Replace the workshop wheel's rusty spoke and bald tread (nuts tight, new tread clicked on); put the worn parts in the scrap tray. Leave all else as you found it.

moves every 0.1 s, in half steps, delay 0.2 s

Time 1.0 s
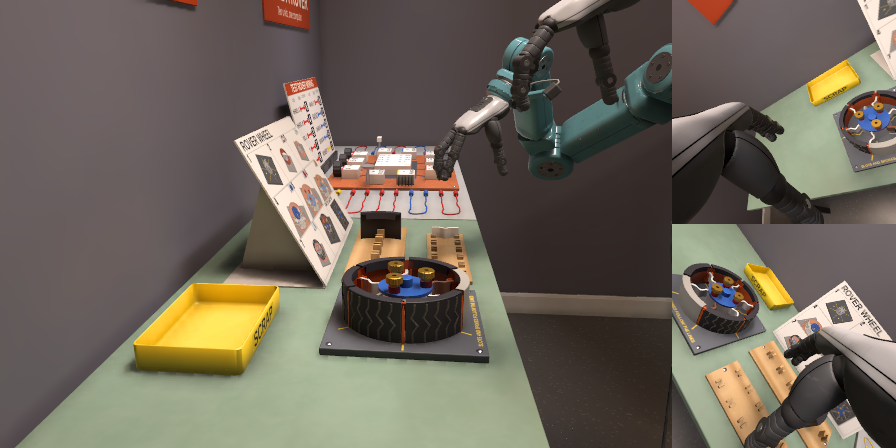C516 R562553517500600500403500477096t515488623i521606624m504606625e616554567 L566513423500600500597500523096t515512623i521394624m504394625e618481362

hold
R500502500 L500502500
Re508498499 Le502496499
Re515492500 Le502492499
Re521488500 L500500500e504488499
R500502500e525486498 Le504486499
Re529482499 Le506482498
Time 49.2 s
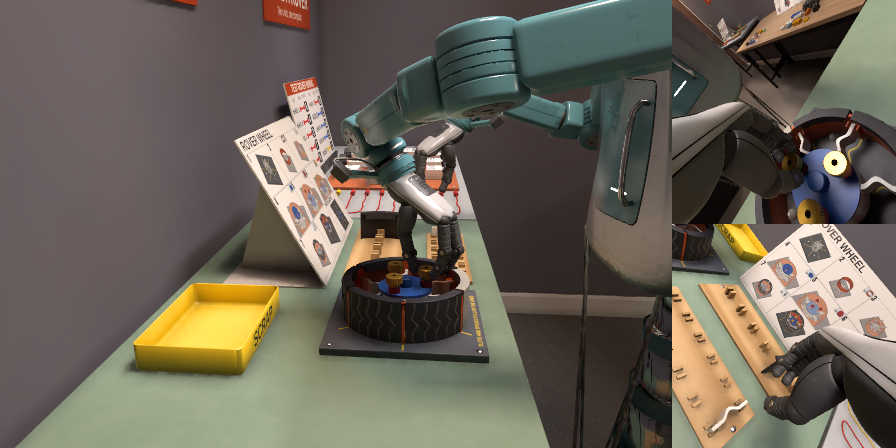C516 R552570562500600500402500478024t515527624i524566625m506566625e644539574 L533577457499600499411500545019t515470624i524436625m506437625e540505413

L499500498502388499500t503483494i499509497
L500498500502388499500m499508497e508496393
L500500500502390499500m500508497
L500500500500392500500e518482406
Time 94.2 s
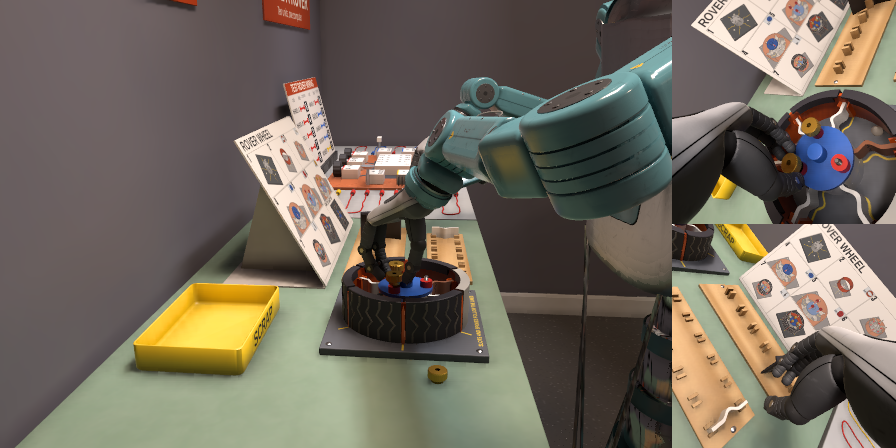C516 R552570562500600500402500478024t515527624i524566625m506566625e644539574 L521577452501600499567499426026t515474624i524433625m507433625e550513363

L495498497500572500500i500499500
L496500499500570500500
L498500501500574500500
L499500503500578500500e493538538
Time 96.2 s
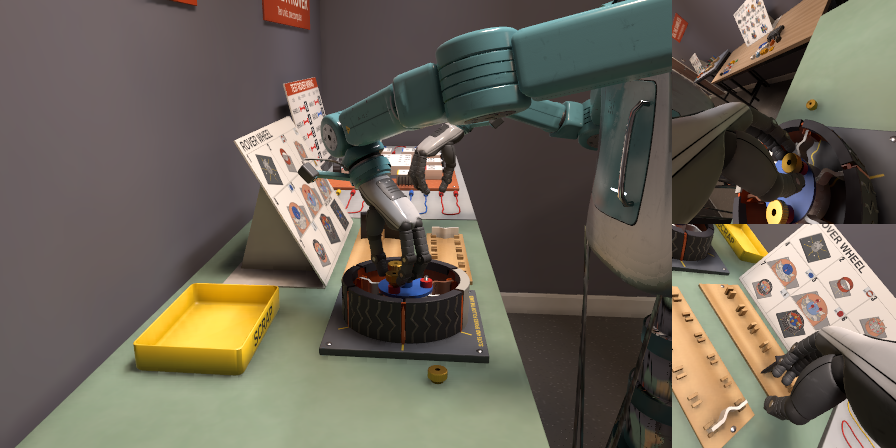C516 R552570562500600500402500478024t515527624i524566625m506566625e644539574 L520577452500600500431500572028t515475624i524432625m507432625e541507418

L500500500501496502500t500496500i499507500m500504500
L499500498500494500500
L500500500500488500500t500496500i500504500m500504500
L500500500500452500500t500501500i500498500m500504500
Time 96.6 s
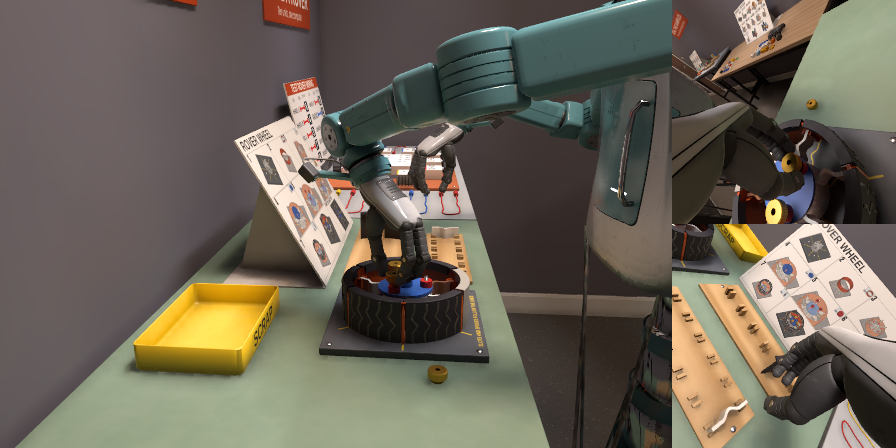C516 R552570562500600500402500478024t515527624i524566625m506566625e644539574 L520577452499600500430499571022t515472624i524435625m507434625e541507417

L498500501500414500500t501498500i500502500m500501500e496508476
L497500499500394500500t501491497i499507498m499504498
L497500499500390500500t502483495i499510497m499507497
L500500500500388500500t502481494i498511497m499509496e495512407
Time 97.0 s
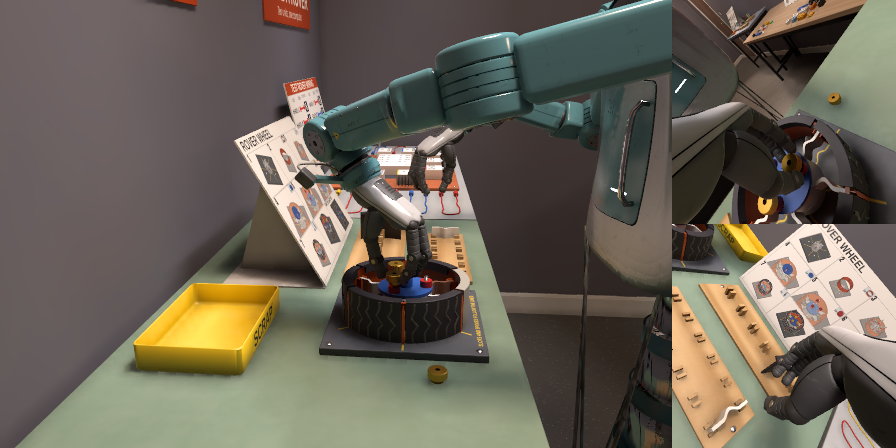C516 R552570562500600500402500478024t515527624i524566625m506566625e644539574 L520577452499600499403499526019t515470624i524436626m507436625e540509412

L500500500502388499500
L500500500502388499500m500509497e507508384
L500500500502390499500
L500500500502390499500i498511496
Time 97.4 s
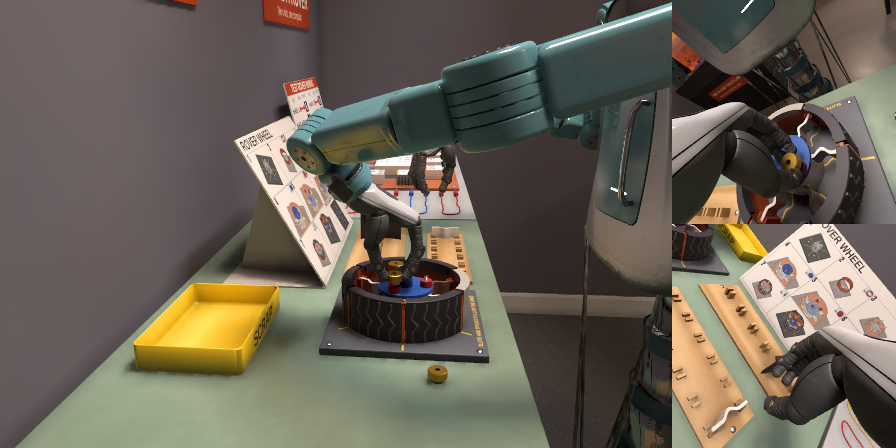C516 R552570562500600500402500478024t515527624i524566625m506566625e644539574 L520577452500600499410499457017t515469624i524437626m506437625e540511397

L500500500503390501500e526490399
L500500500501400502500
L497500499500412500500
L497500499502418499500
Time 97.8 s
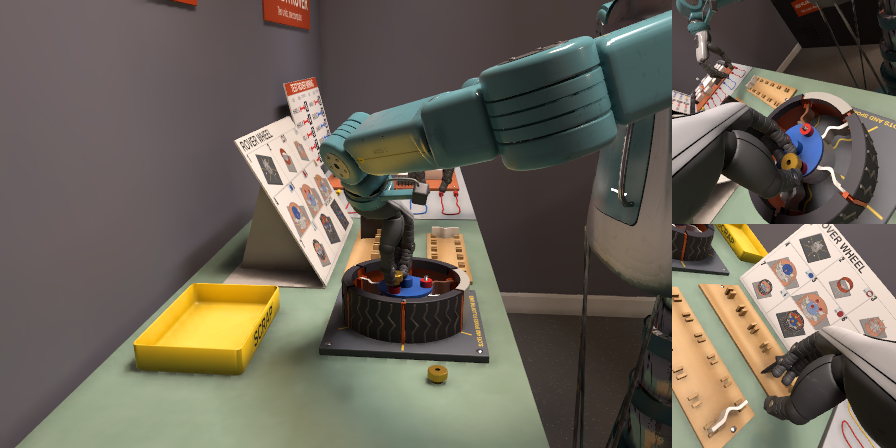C516 R552570562500600500402500478024t515527624i524566625m506566625e644539574 L520577452500600499468499405016t515469624i524438625m506437625e544511374

L500500500502422499500e513490469
L500500500500428500500
L500502500500426500500
L500502500500418500500
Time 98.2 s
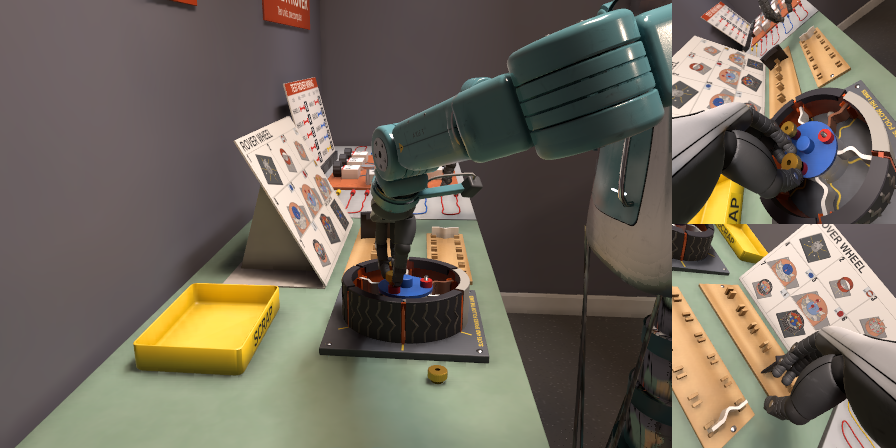C516 R552570562500600500402500478024t515527624i524566625m506566625e644539574 L521577452501600499525499403016t515469624i524438625m506437625e548507364

L500500500501410502500
L498500501501400502500
L498500501501392502500
L498500501500388500500
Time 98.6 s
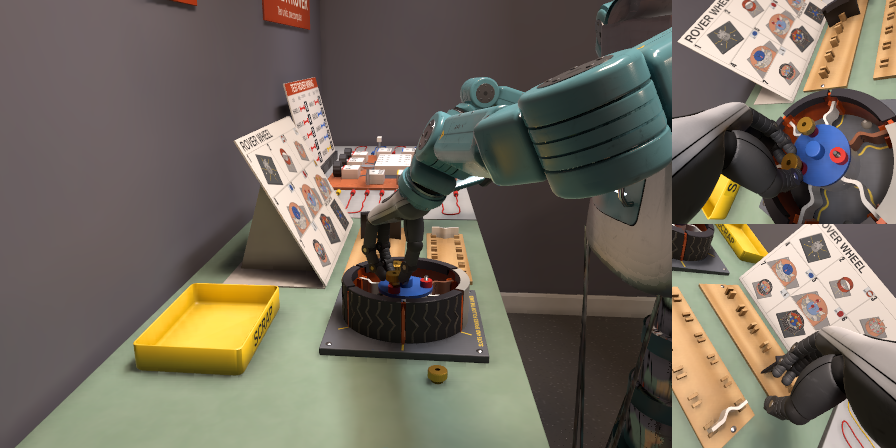C516 R552570562500600500402500478024t515527624i524566625m506566625e644539574 L521577452501600500582499442016t515469624i524438625m506438625e550517366

L498500501500390500500e491548589
L500498500498424501500
L500494500496468501500
hold
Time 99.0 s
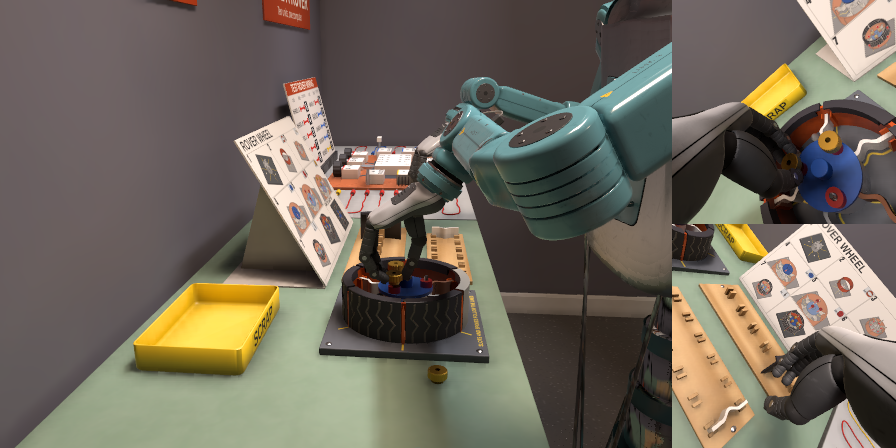C516 R552570562500600500402500478024t515527624i524566625m506566625e644539574 L521577452501600502600499505016t515469624i524438625m506438625e550526377

L500498500t501483494i499509497m500507497
L501500502500500500500t500488496i499507498m500505498
hold
hold
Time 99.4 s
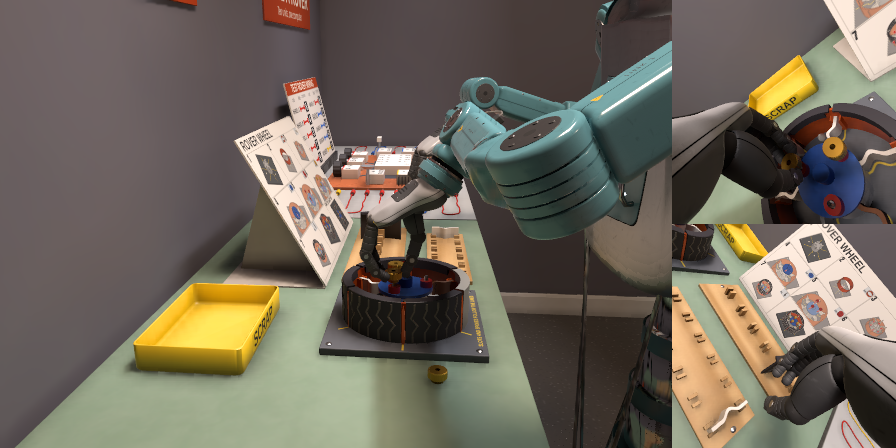C516 R552570562500600500402500478024t515527624i524566625m506566625e644539574 L520576452500600501599500512016t515469624i524438625m506438625e549527381

L498486492500508500500
L492472482500520500500
L479470454500538500500
L468480426500552500500
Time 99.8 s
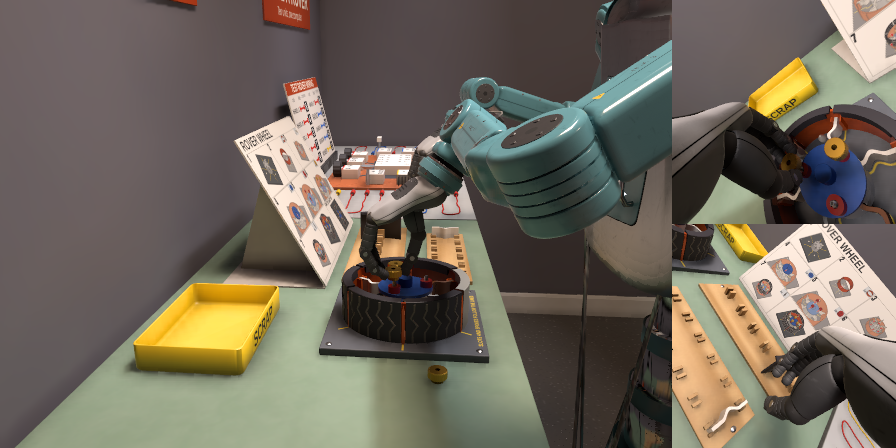C516 R552570562500600500402500478024t515527624i524566625m506566625e644539574 L520574451500600501600500509017t514470624i524438625m506437625e549527380

L459492406499564498500t501486496e541438373
L455500399499570498500t502484495i499508497m500507497
L456516403500572500500t502482494i498509497
L461534412502572499500t502481494i498510497m499508496
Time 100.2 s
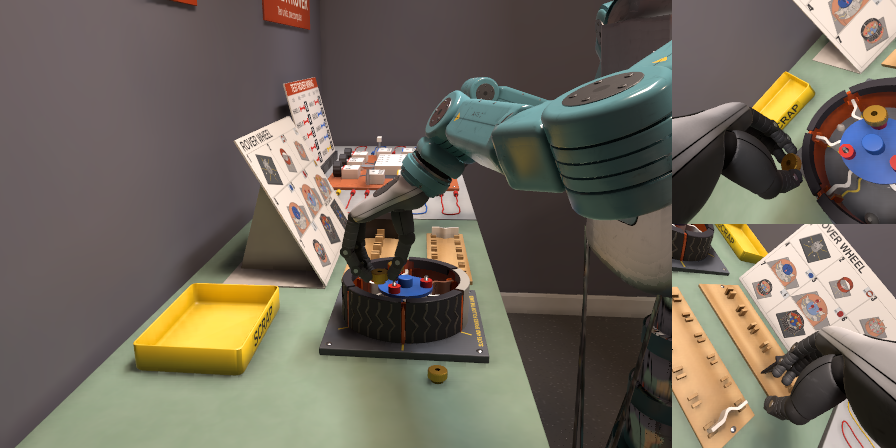C516 R552570562500600500402500478024t515527624i524566625m506566625e644539574 L513571436501600500595499469017t514469624i524438625m506437625e554517360

L472562438502568499500
L483584468503566501500e493496504
L492586488501556502500e480506523
L494568496501542502500
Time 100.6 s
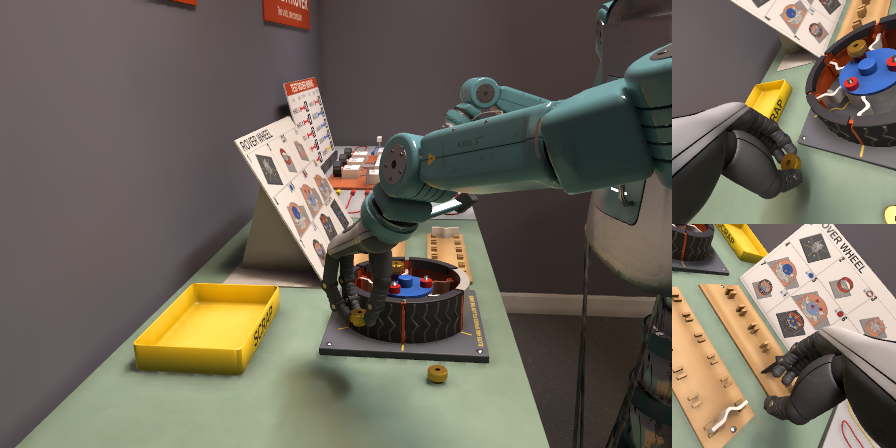C516 R552570562500600500402500478024t515527624i524566625m506566625e644539574 L507580420502600500568499427016t514469624i524438625m506437625e562509346

L499550498501526502500
L502538499500512500500
L500522500t502483495m500507498
L500508500t501488497i499507498m501505499
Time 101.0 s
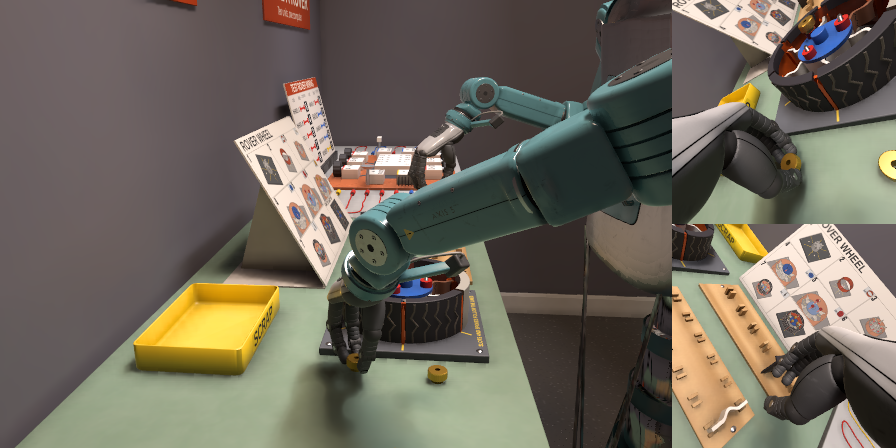C516 R552570562500600500402500478024t515527624i524566625m506566625e644539574 L506594419500600500547500411016t514469624i524438625m506437625e559512351

hold
Lm500505498
hold
Lt501492498i499504499m500503499
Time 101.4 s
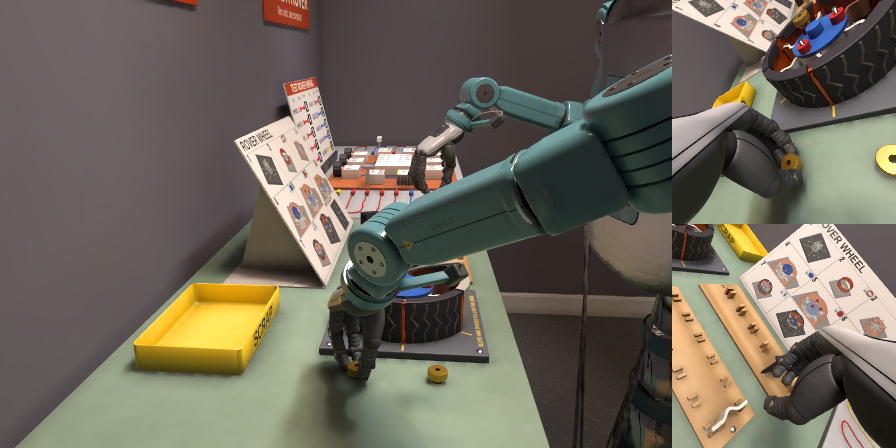C516 R552570562500600500402500478024t515527624i524566625m506566625e644539574 L506596419501600500546500411017t514469624i524438625m506437625e559514352

Lt500499500i500501500m500501500
Lt500501500i500499500m500499500
Lt500501500i500499500m500498500
Lt500502500i500498500m500498500
Lt500502500i500497500m500497500
Lt500505500i500495500m500496500
Lt501503500
Lt501502500
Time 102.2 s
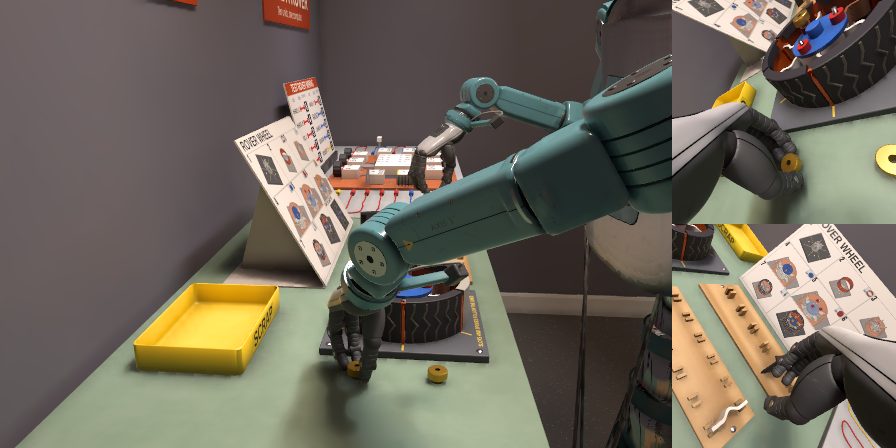C516 R552570562500600500402500478024t515527624i524566625m506566625e644539574 L506596419501600500546500411024t514473624i524434626m506433626e559514352

hold
L500494500500502500500
L500480500500506500500
L500462500500518500500
L500442500498544501500
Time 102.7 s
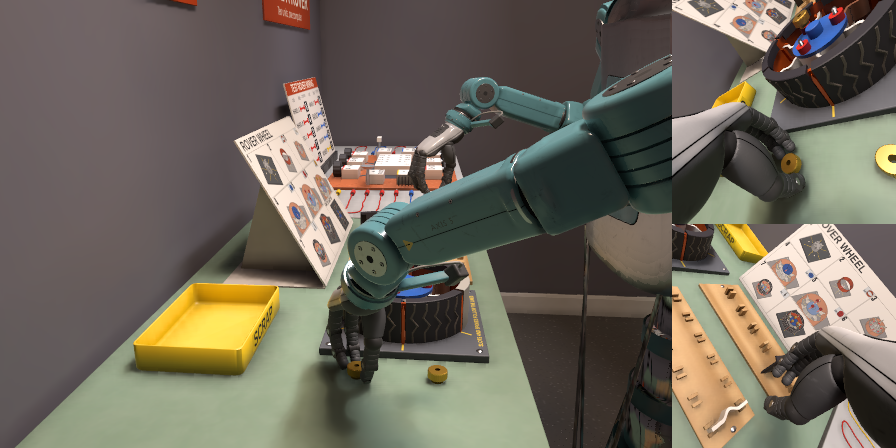C516 R552570562500600500402500478024t515527624i524566625m506566625e644539574 L506595419501600500546500411029t515475624i524431626m506431626e559514352

L501424502500570500500
L504408511502588499500
L509412529501598497500e452476553
L519434559499604498500e438480583
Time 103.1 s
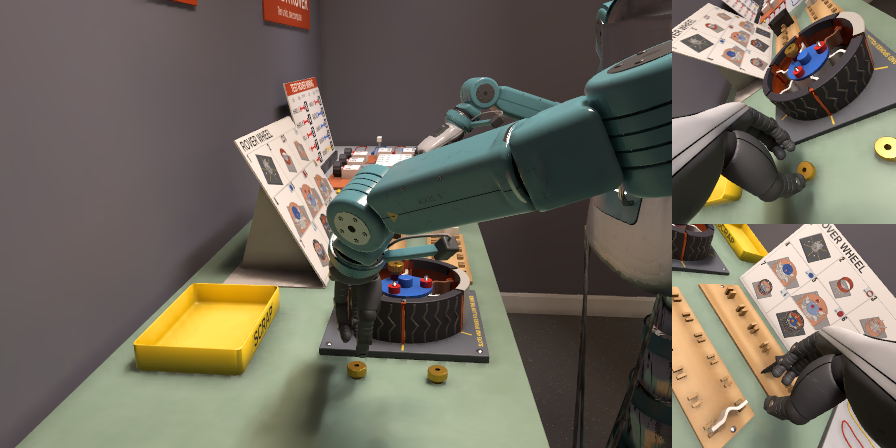C516 R552570562500600500402500478024t515527624i524566625m506566625e644539574 L506582419500600499510499400029t515475624i524431626m506431626e556510353

L529460583500604500500e436490607
L534482594498602501500
L536494598497602499500
L536500600497602499500
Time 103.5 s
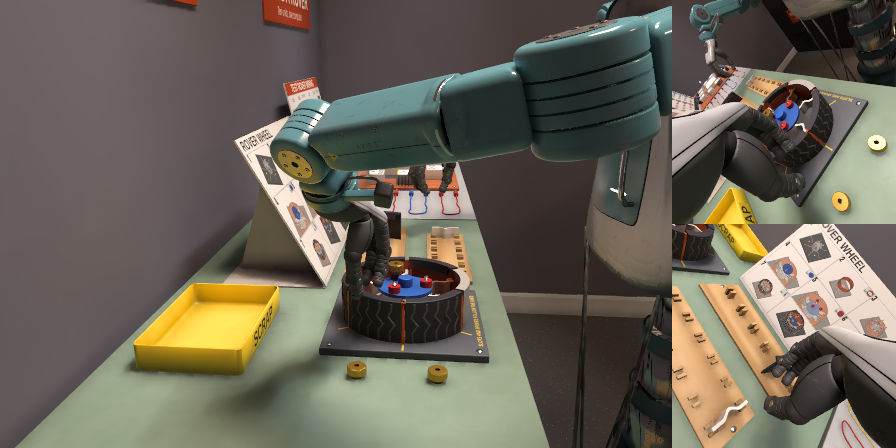C516 R552570562500600500402500478024t515527624i524566625m506566625e644539574 L509570430500600500448500415029t515475624i524431626m506431626e546507367

L534502600500602500500e483494663
L536504600500600500500e501490668
L533508588498592501500e520494660
L525522565498574501500e531504629
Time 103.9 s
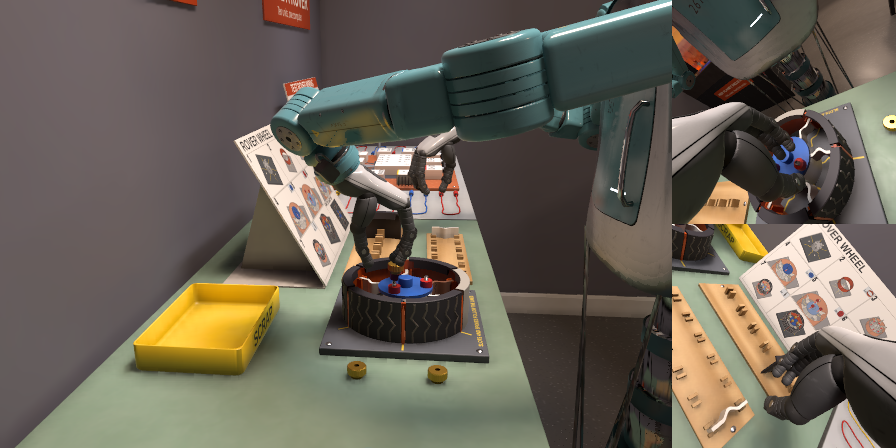C516 R552570562500600500402500478024t515527624i524566625m506566625e644539574 L517570451500600500404500473029t515475624i524431626m506431626e539508398

L513534540501552502500
L505538517501526502500
L502532506
hold
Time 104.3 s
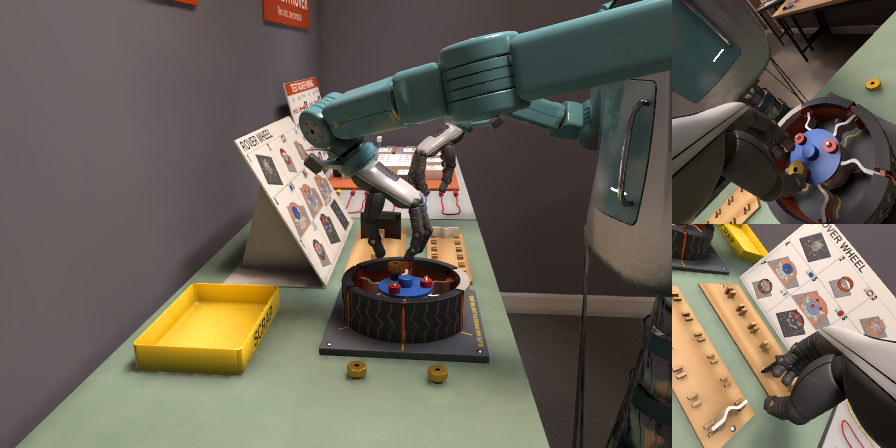C516 R552570562500600500402500478024t515527624i524566625m506566625e644539574 L522575465500600500404500529029t515475624i524431626m506431626e545509428

L500506500500500500500
hold
L500500500
Lt500498500i500503500m500502500
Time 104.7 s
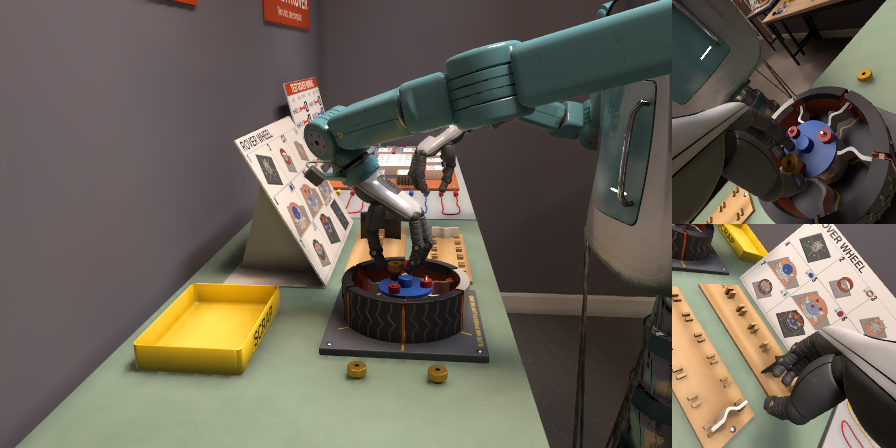C516 R552570562500600500402500478024t515527624i524566625m506566625e644539574 L522578465500600499405500530029t515475624i524431626m506431626e546510429

Lt500495500i500506500m500506500
L498500501500496500500i500506500
Lt500496500i500507500m500506500
L500500500500492500500t500496500i500503500m500503500
L500500500500460500500t500499500i499503499m500502499
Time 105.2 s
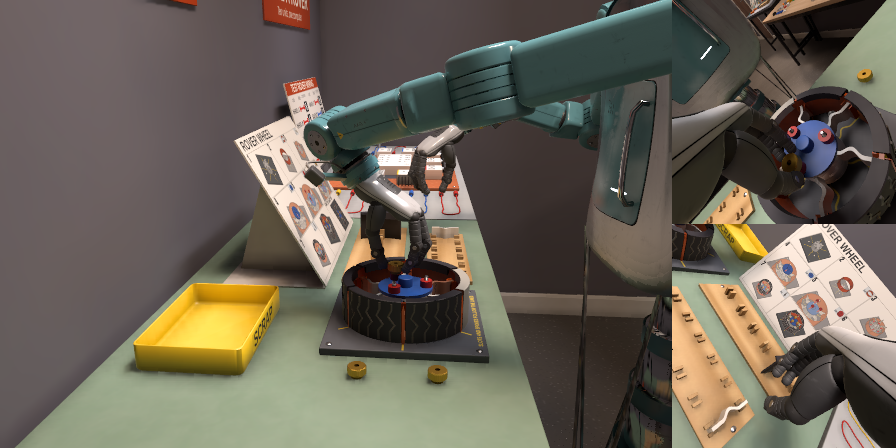C516 R552570562500600500402500478024t515527624i524566625m506566625e644539574 L522578466500600499404500529021t515471624i524436626m506436626e546510430

L500502500502420499500t501491497i498506497m500505497
L499502498503396501500t502483495i498510497m500509496e467512378
L499500498500390500500t502480493i498511496m500510496
L499498498500388500500
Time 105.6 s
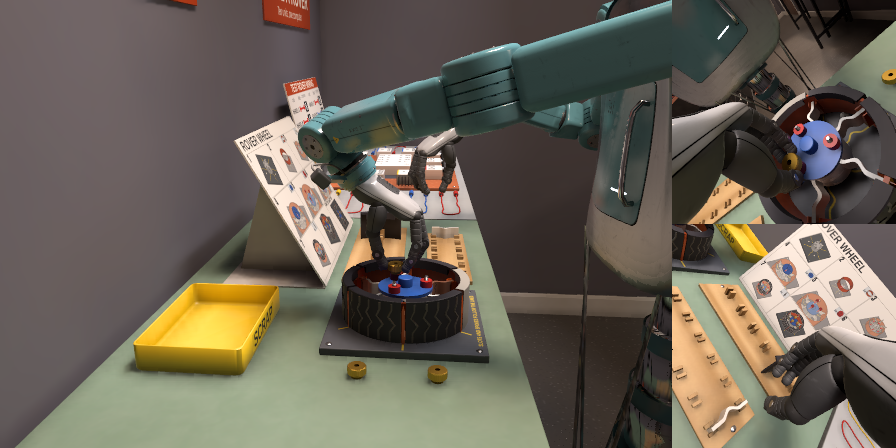C516 R552570562500600500402500478024t515527624i524566625m506566625e644539574 L522578466500600499400500501018t515470624i524437626m506437625e543512421

L499498498502388499500i498511496m499510496e501508372
L499498498502390499500t503481494i498511497
L500500500502392499500
L500500500503402501500e511482423
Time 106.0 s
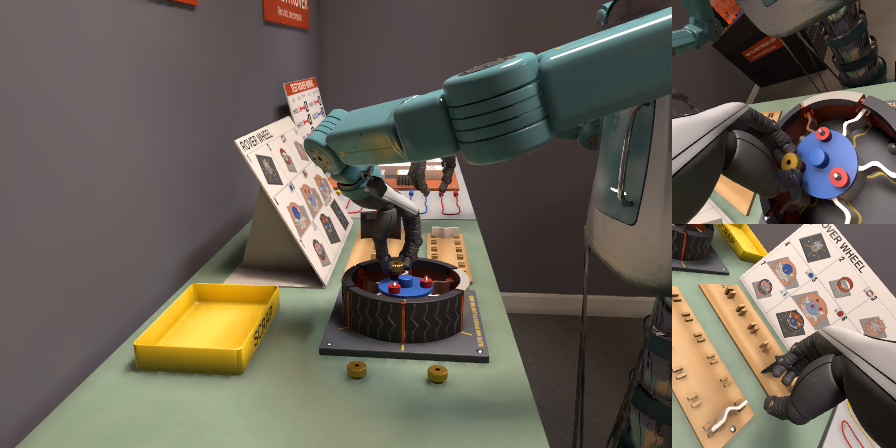C516 R552570562500600500402500478024t515527624i524566625m506566625e644539574 L522578465499600498430498429016t514469624i524438625m507437625e541514394

L499498498503416501500
L500500500502424499500e507486462
L500500500502426499500
L502500499502428499500
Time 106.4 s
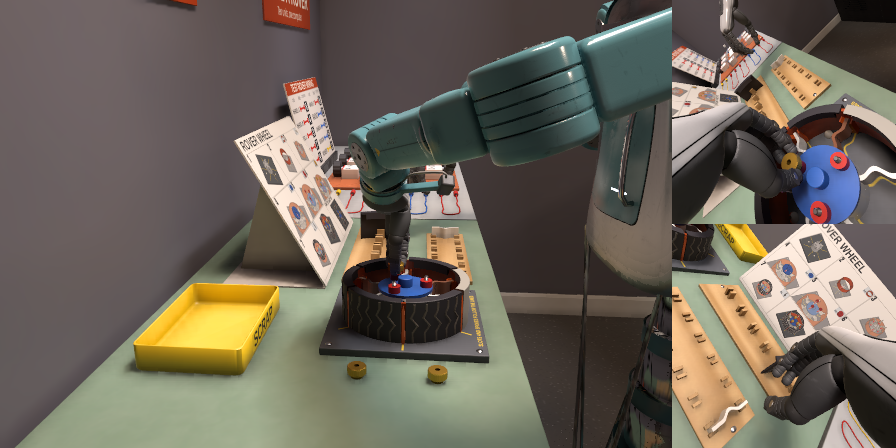C516 R552570562500600500402500478024t515527624i524566625m506566625e644539574 L522578465500600499493499400016t515469624i524438626m506438625e543510378

L502500499500426500500
L502500499500414500500
L501500502500400500500
L501500502501390502500
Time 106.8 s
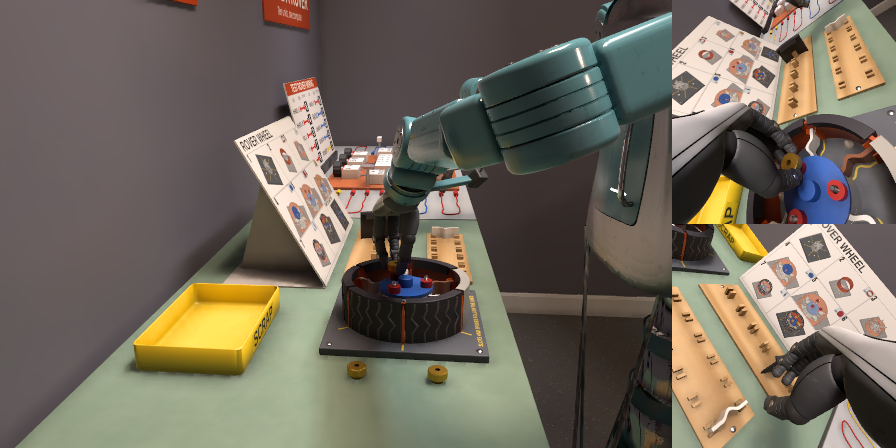C516 R552570562500600500402500478024t515527624i524566625m506566625e644539574 L522578465501600499551499414016t515469624i524438626m506438625e546515374

L501498502501388502500
L498498501500388500500e507548588
L498500501498390501500
L501498502498420501500
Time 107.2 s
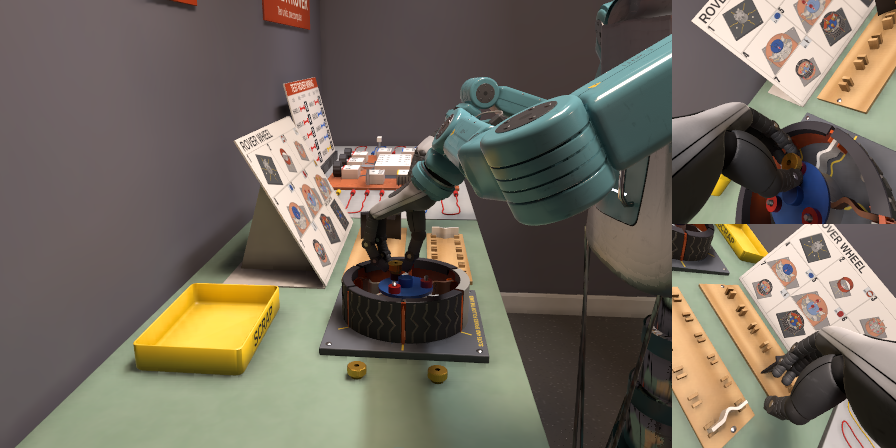C516 R552570562500600500402500478024t515527624i524566625m506566625e644539574 L522578465501600501594500465016t515469624i524438626m506438625e548525382

L501498502498462501500
hold
hold
hold
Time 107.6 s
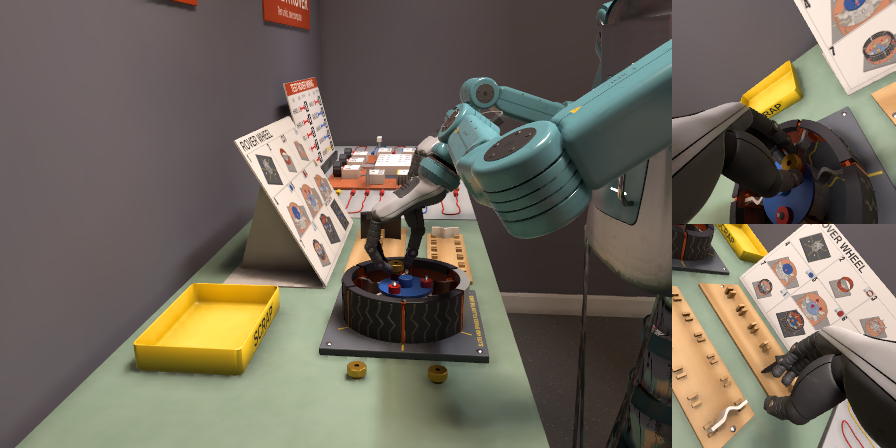C516 R552570562500600500402500478024t515527624i524566625m506566625e644539574 L522578465500600501598500520016t514470624i524439626m506438625e549532396

L500498500498502501500t502486496i499507498m500505498
L500498500500504500500t501497499i500502499m500501499
L500500500500506500500t500501500i500499500m500499500
L500500500499512498500t500501500i500499500m500499500
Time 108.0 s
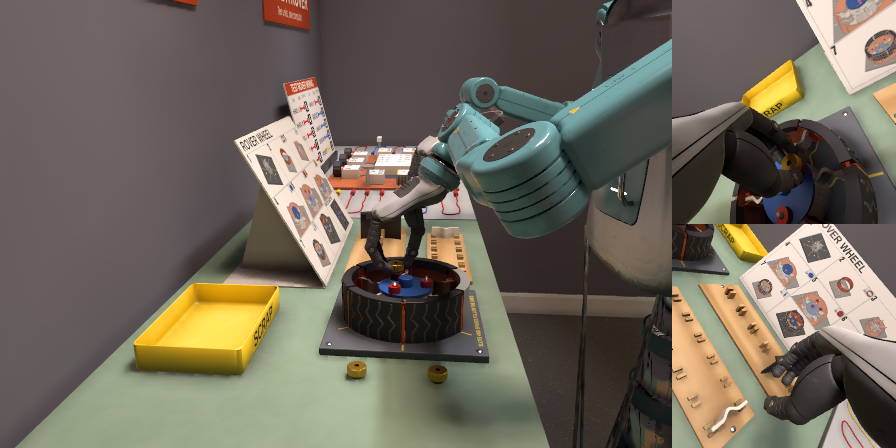C516 R552570562500600500402500478024t515527624i524566625m506566625e644539574 L522578465500600501598500520017t514470624i525439626m506438625e549531396

L500500500499548498500t500502500i500498500m500498500e488476457
L500500500500588500500t500502500i500497500m500498500
L499500498500610500500t500504500i499494500m500495500
L501500497500614500500m500496500e494448416
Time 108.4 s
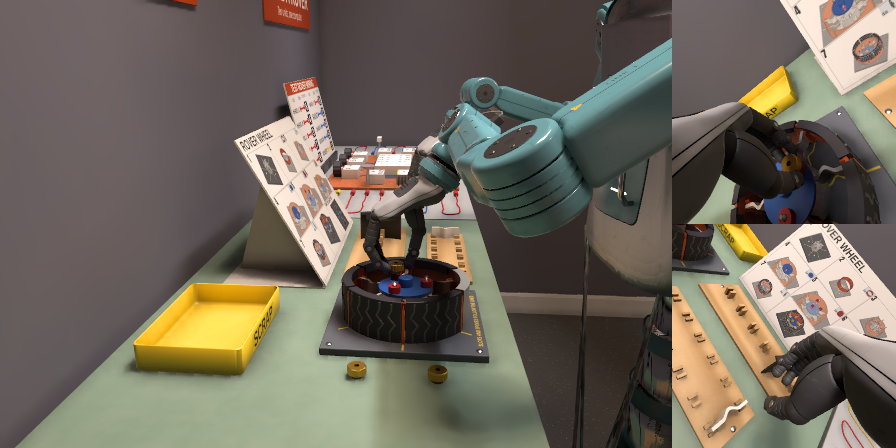C516 R552570562500600500402500478024t515527624i524566625m506566625e644539574 L522578466500600500600499504021t514472624i525437626m506436625e548529393

L502500499499612498500t501501500
L502502499499608498500e487434458
L499500498501596497500e480430483
L497500497502580499500i500501500
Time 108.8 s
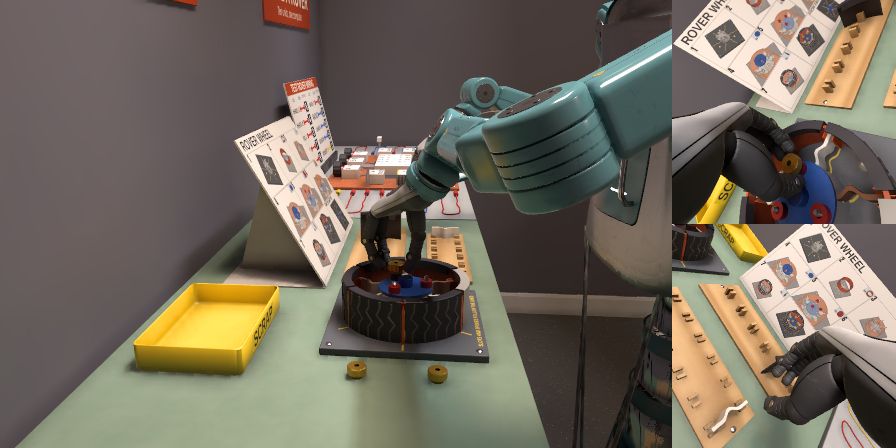C516 R552570562500600500402500478024t515527624i524566625m506566625e644539574 L523578465500600499573499431029t515476624i524431626m506432625e546519376

L495500497502572499500
L497502499501570497500
L498500501501572497500t499500500
L499500503500574500500e501540535
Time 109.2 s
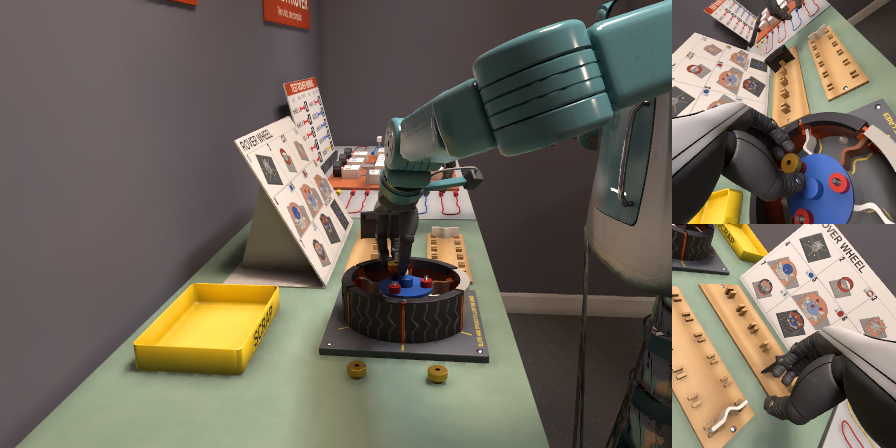C516 R552570562500600500402500478024t515527624i524566625m506566625e644539574 L522577465500600499513499401028t516475624i524432626m506432625e542507376

L501500502500584500500
L502502499500600500500
L501500502500610500500
L499500503500614500500
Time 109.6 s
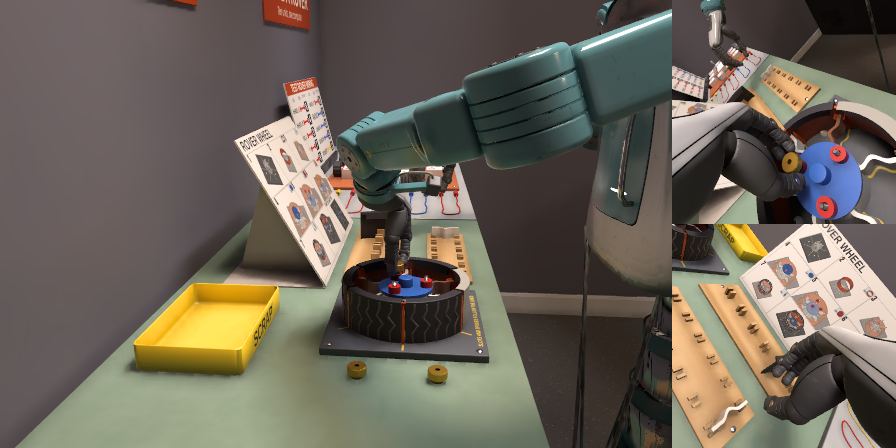C516 R552570562500600500402500478024t515527624i524566625m506566625e644539574 L522578465500600499457499410028t515475624i524432626m506432625e542514387

L499500503500614500500
L500500500498614501500
L500500500497614503500
L500498500497614503500
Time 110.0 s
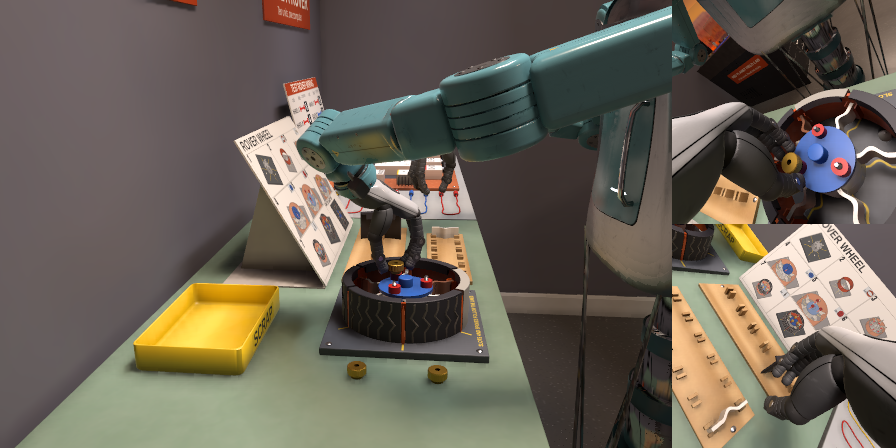C516 R552570562500600500402500478024t515527624i524566625m506566625e644539574 L522578466500600501408501461028t515475624i524432626m506432625e541514407

L498498501497614503500
L497498499497614503500e523482560
L497500499497586503500
L497500497497542503500
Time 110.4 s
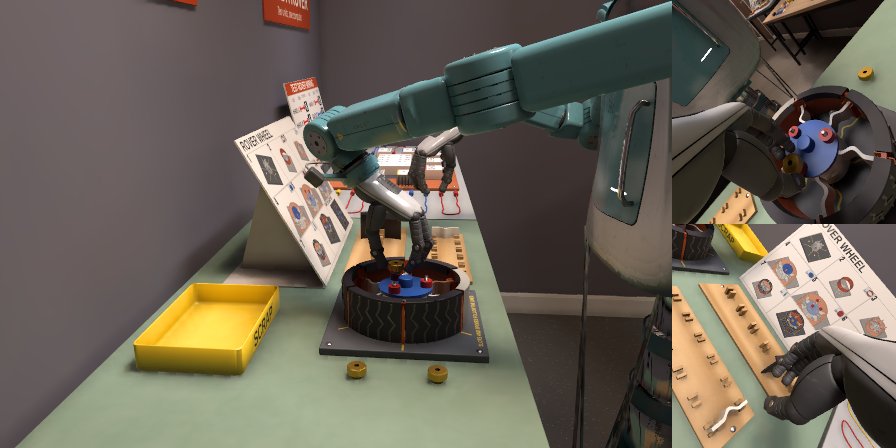C516 R552570562500600500402500478024t515527624i524566625m506566625e644539574 L523578466501600501408500540028t515475624i524432626m506432625e547511431

Li500499500
hold
L498500501500500500500
hold
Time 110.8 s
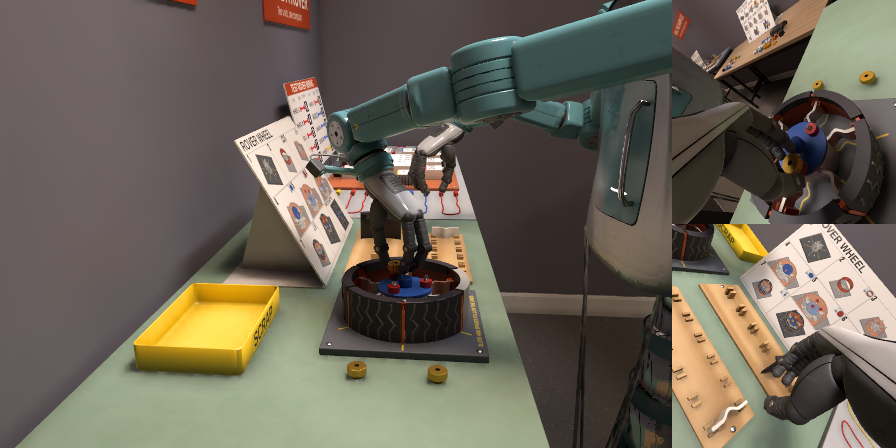C516 R552570562500600500402500478024t515527624i524566625m506566625e644539574 L522577466500600500431500572028t515475624i524432626m506432625e548509434

hold
L500502500500498500500t500497500i500504500m500503500
L500500500500496500500t500495500i500506500m500505500
L500500500500494500500t500495500
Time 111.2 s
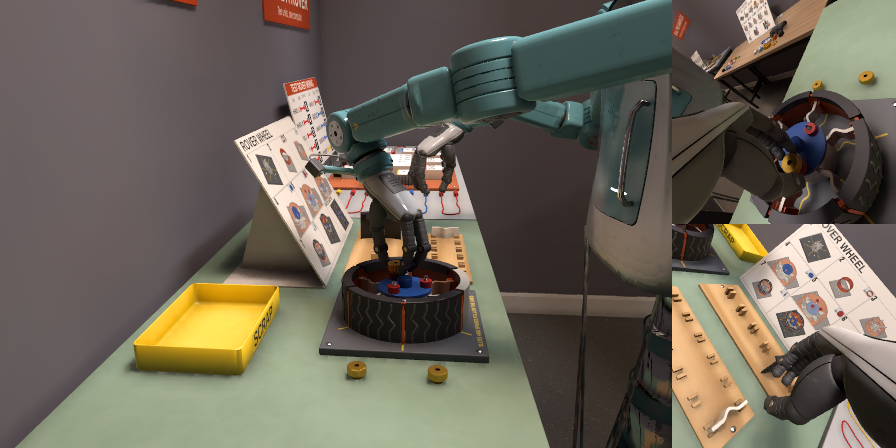C516 R552570562500600500402500478024t515527624i524566625m506566625e644539574 L522577466500600500431500572028t515475624i524432626m506432625e548509434

L499502498500488500500t500495500i500506500m500505500
L500502500501452502500t500501500i500501500m500505500
L500502500501412502500t501493498i499505499m500503499
L497502499500392500500t502484495i499508497m500505497
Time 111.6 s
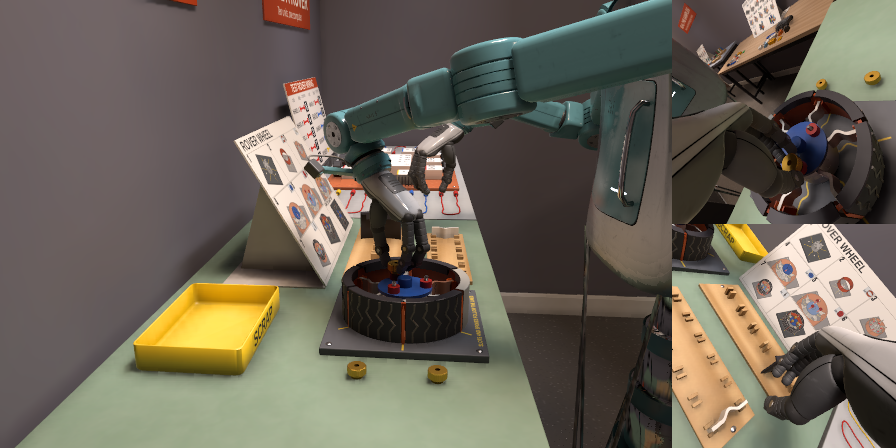C516 R552570562500600500402500478024t515527624i524566625m506566625e644539574 L522577466500600500425500566020t514471625i524437626m506437626e548509434

L497500499502388499500t503478493i498511496m500507496
L499500498502386499500t503480493m500508496e467516378
L499498498502386499500i498512496m500509496
L500498500502386499500t504481494
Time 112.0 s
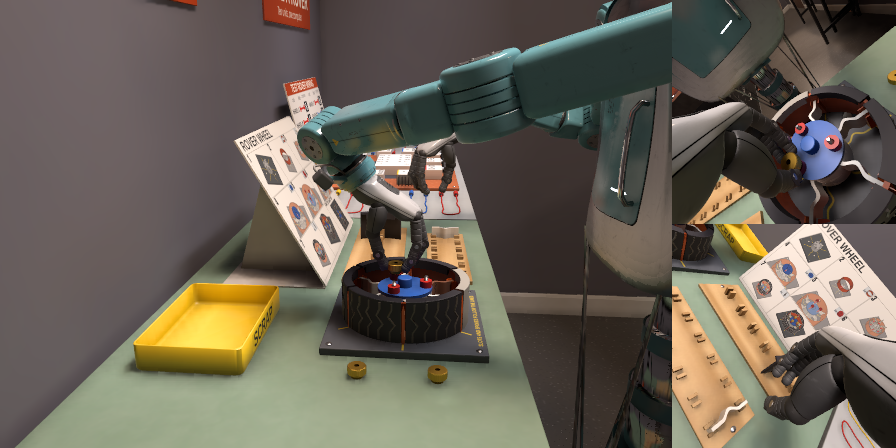C516 R552570562500600500402500478024t515527624i524566625m506566625e644539574 L522578465499600499401499484016t514469624i524437626m506437625e542513415

L500498500502386499500e502516369
L499498498502386499500
L501498497502388499500
L502498499503398501500e513488416
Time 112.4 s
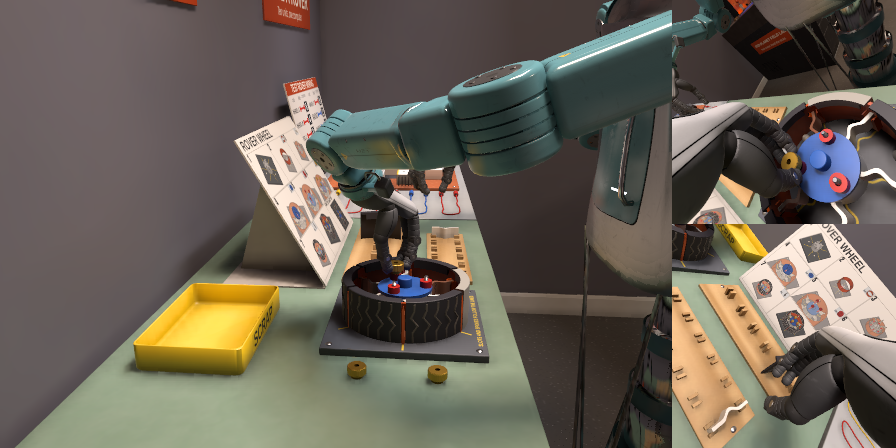C516 R552570562500600500402500478024t515527624i524566625m506566625e644539574 L522578465500600499437499423016t515469624i525438626m507438625e542516395

L502500499501410502500
L502500499502418499500e512496458
L502498499502420499500
L503498501502418499500
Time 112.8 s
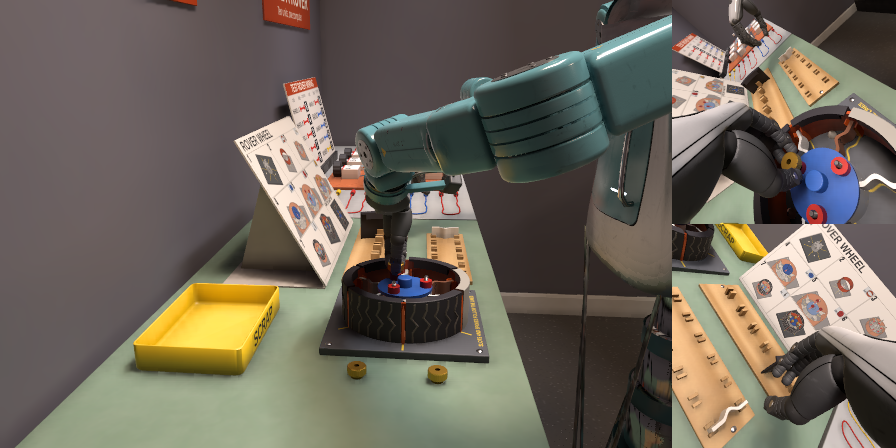C516 R552570562500600500402500478024t515527624i524566625m506566625e644539574 L522578465500600498503498400016t515469624i525438626m507438625e544514377

L503500501500412500500
L501498502501400502500
L501498502501390502500
L501498502501384502500
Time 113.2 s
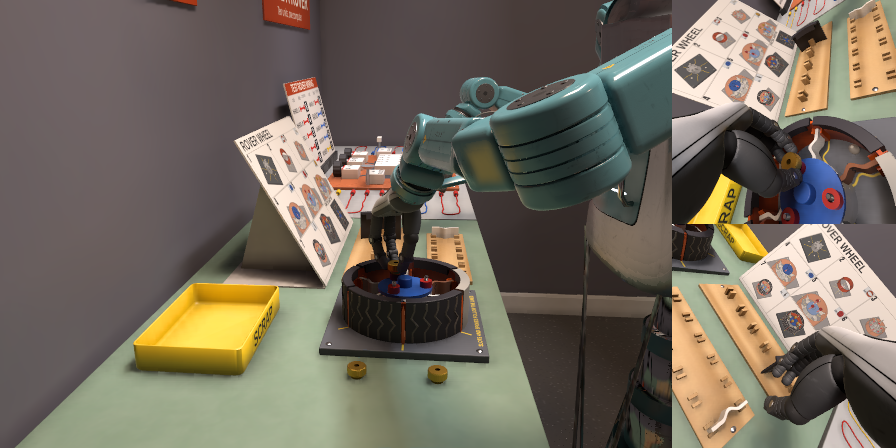C516 R552570562500600500402500478024t515527624i524566625m506566625e644539574 L522578465501600499560499420016t515469624i525438626m507438625e547519374

L499498503501384502500
L499498503498386501500e510542602
L501498502498410501500t505479493
L501498502498454501500
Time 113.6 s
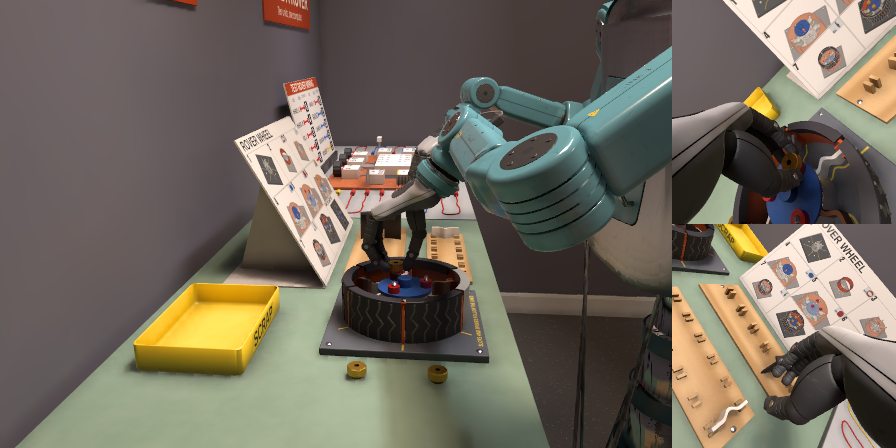C516 R552570562500600500402500478024t515527624i524566625m506566625e644539574 L522578465501600501599499490016t514469624i525438625m507438625e551531386

hold
hold
hold
L499498503498502501500t503484495i498508497m499506498
